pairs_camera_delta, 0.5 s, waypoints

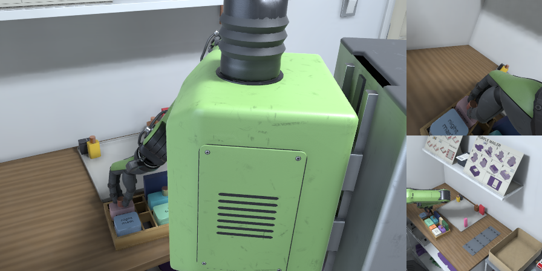R -201 158 921, -15 91 38, -74 -35 57, 10, tips 15 34 125, 25 59 126, 6 59 125, -10 44 55. Base. Camera 662, 2 -88 -48

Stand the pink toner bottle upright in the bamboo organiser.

position x=+0 y=+0 z=+0 rotation rx=-0.1 ry=+0.0 rz=+0.0 grip=+14 thumb thumb_x=+0 thumb_y=-7 thumb_z=+0 index index_x=+0 index_y=+10 index_z=-1 middle middle_x=+0 middle_y=+9 middle_z=+0 ring ring_x=+0 ring_y=-2 ring_z=+3 | base forward=+0 left=+0 turn_left=+0.0
